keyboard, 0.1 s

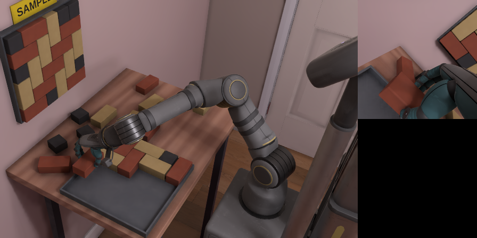R -195 868 801, -13 99 6, -88 -14 46, 39, tips 13 13 104, 17 64 105, 3 65 105. Base. Camera 940, 5 66 75, 100 -7 0

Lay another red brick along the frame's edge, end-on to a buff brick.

> f4 x15
